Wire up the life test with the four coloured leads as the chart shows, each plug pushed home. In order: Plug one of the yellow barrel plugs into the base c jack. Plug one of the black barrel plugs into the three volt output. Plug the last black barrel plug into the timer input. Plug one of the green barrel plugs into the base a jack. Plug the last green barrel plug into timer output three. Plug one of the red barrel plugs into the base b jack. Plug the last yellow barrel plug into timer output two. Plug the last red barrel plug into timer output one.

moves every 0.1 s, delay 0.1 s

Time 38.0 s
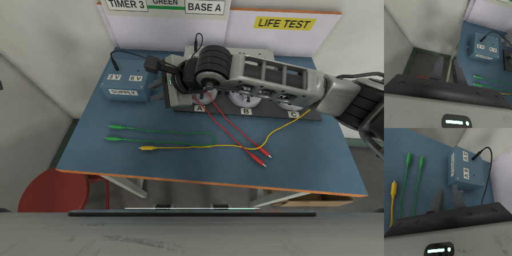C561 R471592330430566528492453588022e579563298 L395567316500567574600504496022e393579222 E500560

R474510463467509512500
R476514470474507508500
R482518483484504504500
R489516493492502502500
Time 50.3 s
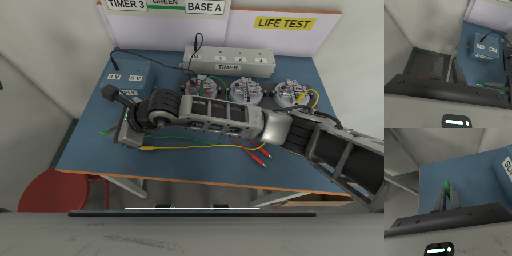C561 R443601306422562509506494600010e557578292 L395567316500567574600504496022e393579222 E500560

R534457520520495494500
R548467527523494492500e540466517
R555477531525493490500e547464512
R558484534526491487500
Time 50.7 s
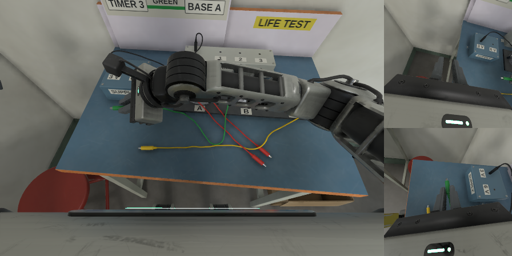C561 R460584316428565523496462593010e567566300 L395567316500567574600504496022e393579222 E500560

R559488534527490484500
R560489534527490482500
R560490535526489479500
R560491535524488476500
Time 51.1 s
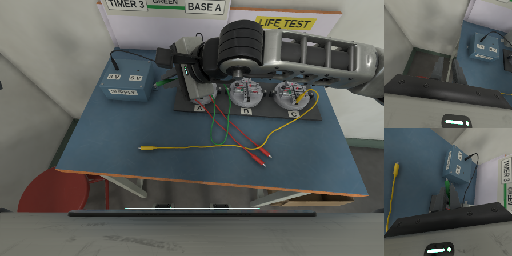C561 R486578331440568541470433568010e588550300 L395567316500567574600504496022e393579222 E500560

R560492535523488474500
R560493535521487472500
R560493536518487471500
R559495537515486470500e518474487
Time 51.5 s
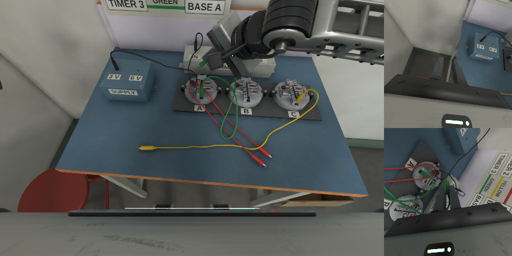C561 R513574346459573555432435534010e603537294 L395567316500567574600504496022e393579222 E500560

R559497537512486470500
R558498537509487472500
R557500537506487473500
R556503538504488476500
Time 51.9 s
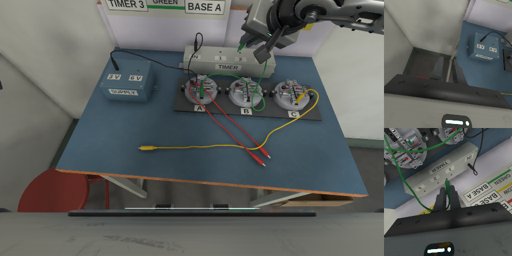C561 R539573363480576561406468508010e609528288 L395567316500567574600504496022e393579222 E500560

R553508537502489479500
R539515532501492484500
R523521526501494489500
R510522519501496493500
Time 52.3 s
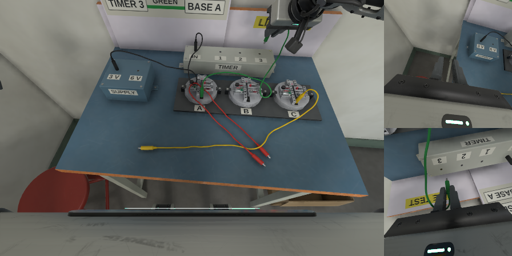C561 R559578378493579561400496494010e609526288 L395567316500567574600504496022e393579222 E500560

R502518511
R498512505500500499500
R499506503
hold
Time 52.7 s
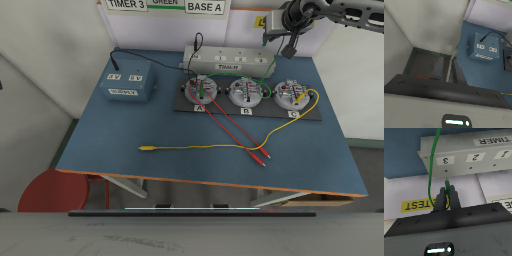C561 R561585383495579561400501491010e606529292 L395567316500567574600504496022e393579222 E500560

hold
hold
R499506499501500501500
R498512499502500501500
R499512500
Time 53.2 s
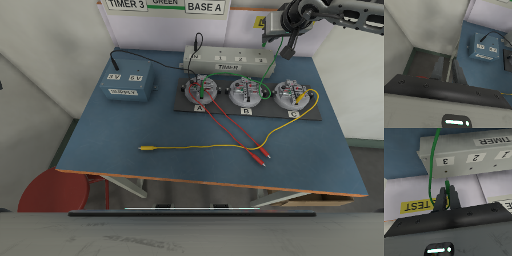C561 R561586383495578562400500491010e606530292 L395567316500567574600504496022e393579222 E500560

R499509500
R500509500
R501509500
R501509499499500500500
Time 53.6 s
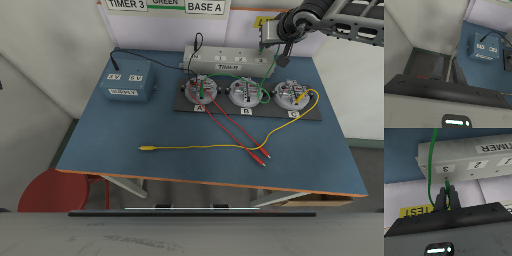C561 R560591383494578563400500491010e606532292 L395567316500567574600504496022e393579222 E500560

R501512499498500500500
R501515498497500499500
R501517498
R501517498
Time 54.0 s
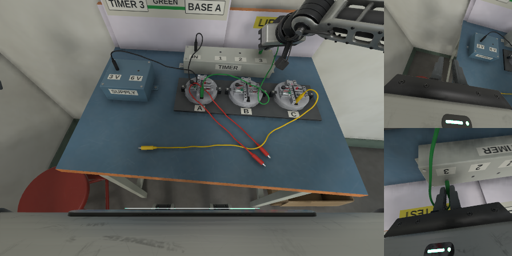C560 R561592383494577563400500491010e606533292 L395567316500567575600504496022e393579223 E500560

hold
hold
R501507498497500500500
R499502499499500500500
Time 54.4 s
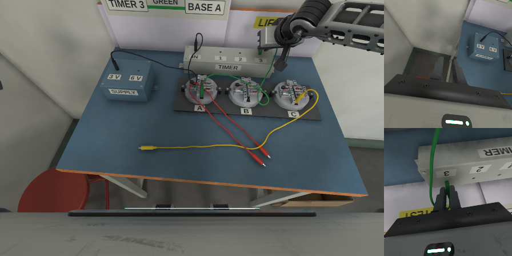C560 R560593383494577563400500491010e605534292 L395567316500567574600504496022e393579222 E500560

R499500500500500500500
R499498500
R499497500
hold
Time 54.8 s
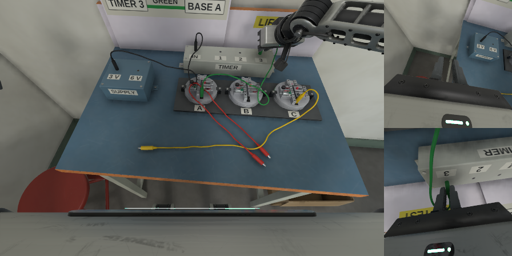C561 R560593383495577563400500491010e605534292 L395567315500567574600504496022e393579222 E500560

hold
R500499500500500500500
hold
hold
hold
R500500500
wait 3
R500500500500500500512
hold
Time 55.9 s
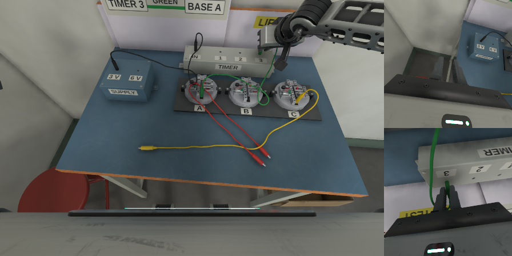C561 R560593383495578563400500491010e605534292 L395567316500567574600504496022e393579222 E500560

hold
hold
R500499498 L502500501
R500492494501500500500 L508502502500503500500
R502483487501500501500 L518504505500508500500
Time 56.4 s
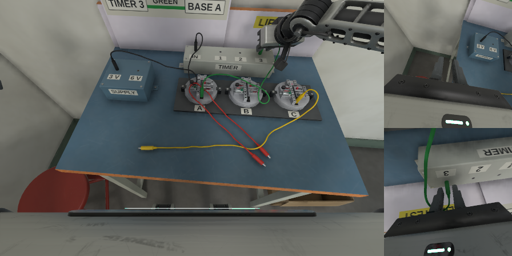C561 R560593383495578563400500491022e605534292 L395567316500567574600504496022e393579222 E500560

R510477473501502502500 L535508509500515499500
R520475460501505503500 L549511511500522499500
R529477452502508506500 L559512508501528499500
R535480448503510508500 L564512504501531499500
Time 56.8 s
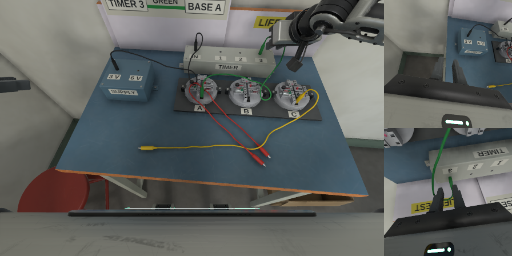C561 R565584371495576565400498495022e615530282 L409570319517567572597503474022e392579224 E500560

R538483446503512509500 L567511498500532499500
R539485446503513509500 L567511492500532499500
R539486446503513510500 L565511487500532499500
R539486446503512510500 L565510484500533499500e500502529
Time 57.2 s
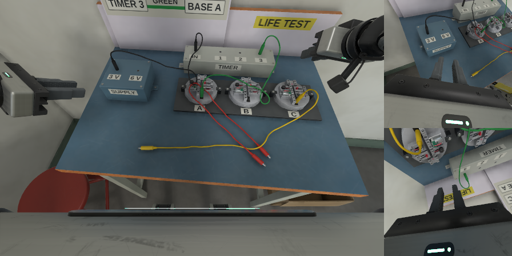C561 R581576348497572569402484512022e628528254 L438576319549566557574503433022e390578231 E500560

R539486446503511510500 L564510483500534499500e505505536
R537487450503510509500e487500419 L563510484500535499500e512508544
R530490459502508506500 L563511487500536499500e522512551
R523493470501505504500 L563511490500536498500e533514555
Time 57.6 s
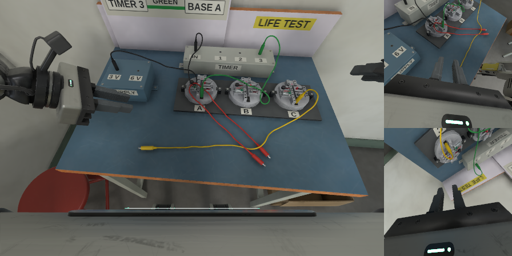C560 R598569324499568573409470527022e627527218 L467580312571566525531502405022e392580247 E500560

R514496482501502502500 L561512491499536499500e542512555
R507498492501501501500 L560512492499535500500e550508554
R503499497 L560512494500533499500e554503549
L559512495500531499500e557498543
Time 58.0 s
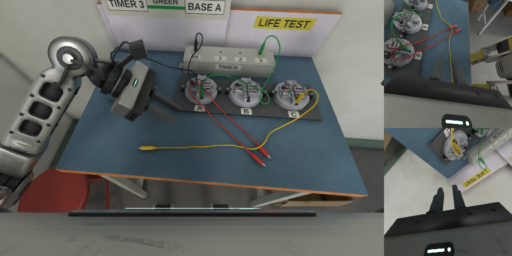C561 R604567315500566575411466531022e622527204 L494586308574565483478501403022e410585271 E500560

R500500500 L558512494500528500500e559493537
L557514494500525500500e559490531
L553515494500521500500e556488523
L546515494500517500500
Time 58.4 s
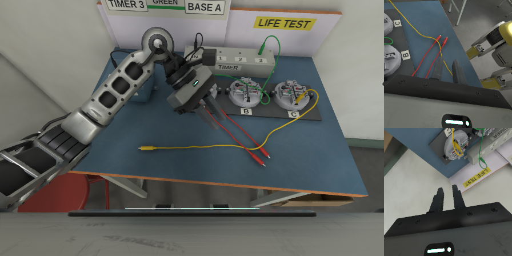C561 R605567315500567575411465531022e621527204 L520592305560564452438500422022e435582287 E500560

L531517494500510500500
L516517495500504500500
L506512496
L503506498
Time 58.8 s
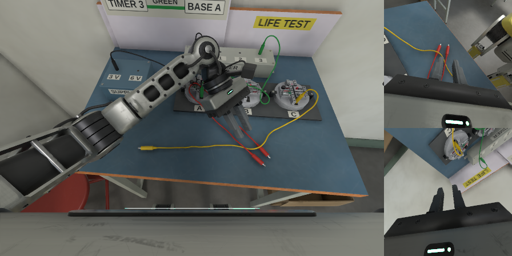C561 R605567315500567575411465531022e621527204 L534599302551564442425500434022e450579291 E500560

L501503500501500500500
hold
hold
L501500499500500500495
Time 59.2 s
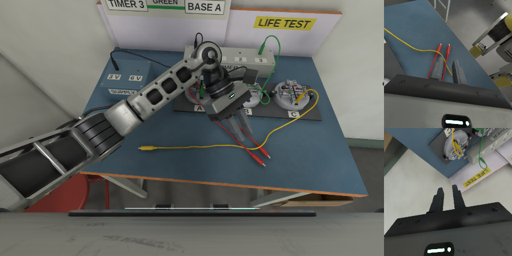C561 R605567315500567575411465531022e621527204 L535601302550564442425500434022e451579291 E500560

L504503495
L509507489
L515513482
L519518478
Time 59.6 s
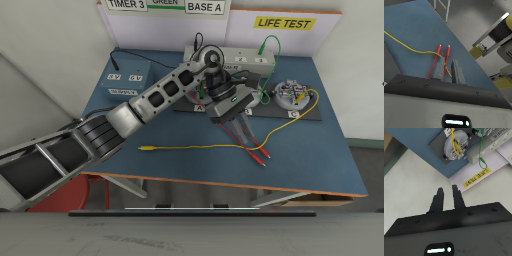C561 R605567315500567575411465531022e621527204 L537602299550564442425500434017e452580289 E500560

L515520483
L508520491
L503514496
L501507499
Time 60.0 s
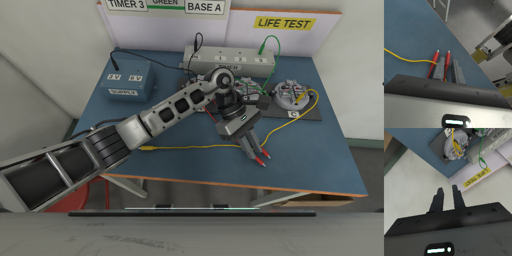C561 R605567315500567575411465531022e621527204 L543611292550564442425500434017e455583285 E500560

hold
hold
L500500500500500500483
hold
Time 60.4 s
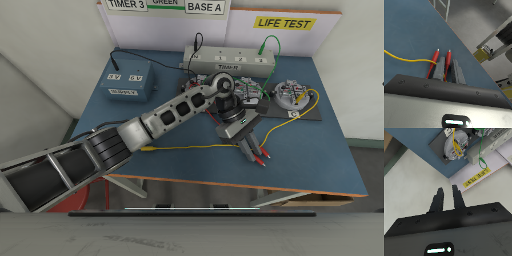C561 R605567315500567575411465531022e621527204 L543612292550564442425500434017e455584285 E500560

hold
hold
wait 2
L500492500
L499482501502500499500e500499502
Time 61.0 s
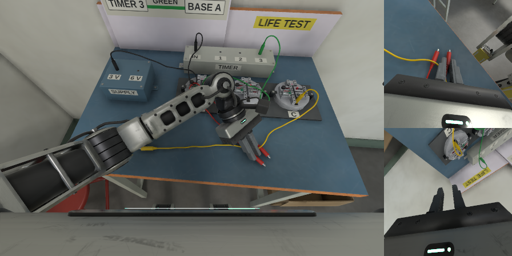C561 R605567315500567575411465531022e621527204 L543612292550564442425500434010e455584285 E500560

L499471508511502495500
L498466516521504490500
L497472525530506489500
L497481531536507490500
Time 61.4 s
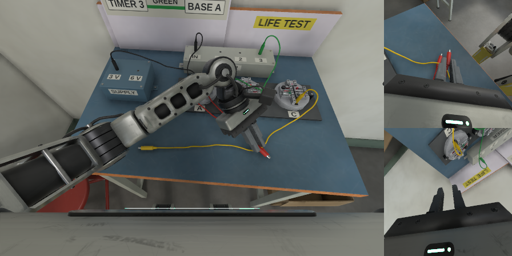C561 R605567315500567575411465531022e621527204 L543601295554569452423517438010e452582288 E500560

L497486531539508493500e486490511
L497488529540509497500e489490510
L498490527540510502500
L499492526539511506500
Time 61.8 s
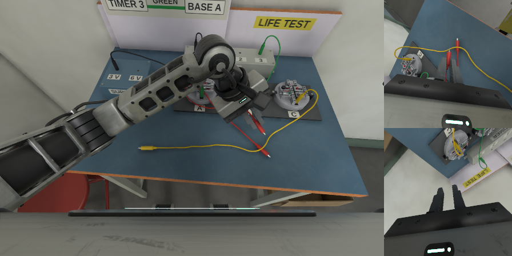C561 R605567315500567575411465531022e621527204 L542594309558580490421554470010e446577293 E500560

L500493525537511510500
L501494525536511514500e509478515
L502496527534511519500e516475515
L503498529531511521500e520472514
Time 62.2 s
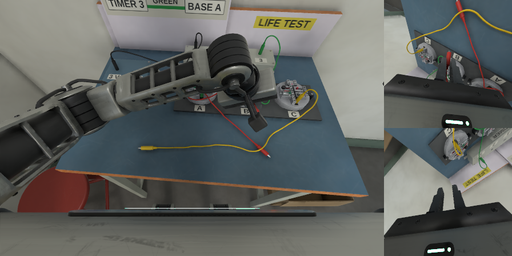C561 R605567315500567575411465531022e621527204 L542591320548583529412545516010e447568300 E500560

L504500530525510521500e520475511
L504504529519508518500e519473510
L504508524511504511500e512479507
L504509517504501504500e507489503
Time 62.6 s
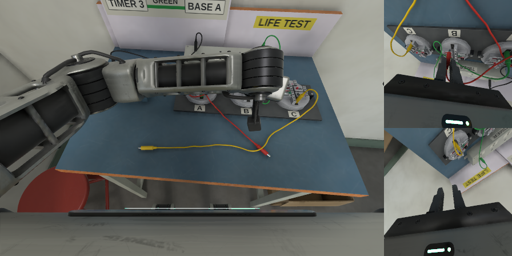C561 R605567315500567575411465531022e621527204 L543591333529578556409505541010e455555306 E500560

L503507509e503498500
L502504504
hold
L500501500
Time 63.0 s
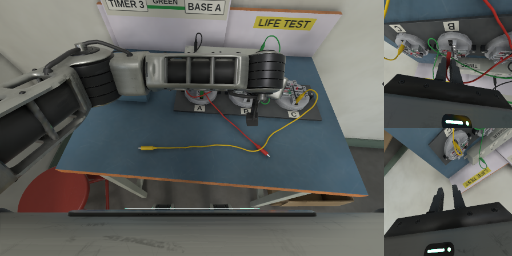C561 R605567315500567575411465531022e621527204 L545594339527577558409500542010e458553306 E500560

hold
hold
L500505500501500500500
L500510499502500500500
L500510499
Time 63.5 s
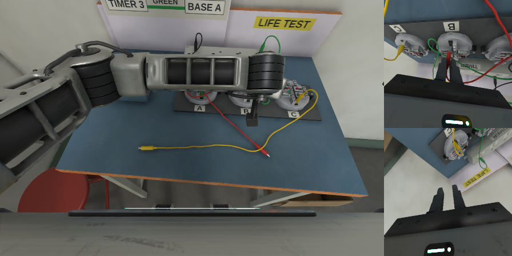C561 R605567315500567575411465531022e621527204 L545595339527576559409500542010e458554306 E500560

L500508500e499498501
L500508500e500495502
L500508500e500495502
L499508500499500500500
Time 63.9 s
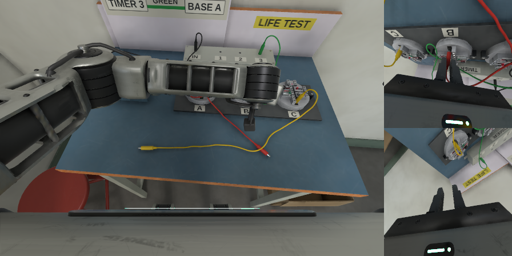C561 R605567315500567575411465531022e621527204 L545599338527576560409500542010e458554306 E500560

L499510500498500501500
L498513500
L498514500
L498513500497499502500
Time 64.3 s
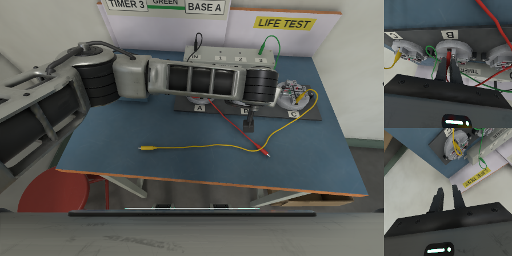C560 R605567315500566575411465531022e622527204 L545601339528575560409500542010e458553307 E500560

hold
hold
L499506500499500501500
L500502500500500500500
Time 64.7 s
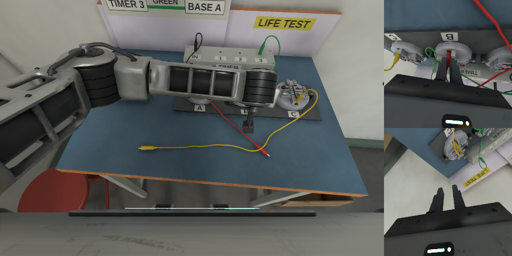C560 R605567315500566575411465531022e622527204 L545601339527576560409500542010e458553306 E500560

L500500500
L500498500500500500500
hold
hold
L500498500500500500512
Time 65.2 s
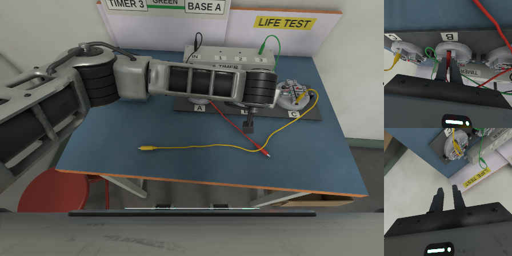C561 R605567315500567575411465531022e621527204 L545601338527575560409500542010e458553306 E500560

hold
hold
hold
R496502502500500502500 L499497497
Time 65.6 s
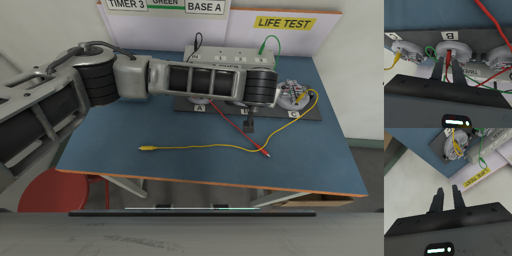C561 R605567315500567575411465531022e621527204 L545601338527575560409500542022e458553306 E500560

R488505504500500505500 L497492493
R475509509499501512500 L488485489
R458513514498502521500 L473480485500498499500
R444516515495503528500 L458480484500496498500e462497504
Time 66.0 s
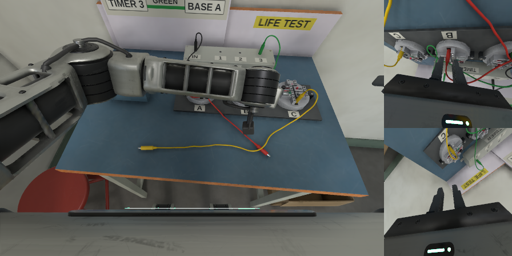C561 R599569317494567574415457532022e623527207 L542597336527575560409500542022e455551307 E500560

R435516511491503533500 L446482487500495498500e452497502
R431515506488503534500 L441485490500494498500e448498498
R430514501484503533500 L439487492500493498500
R429513495481503530500 L438489493500492498500
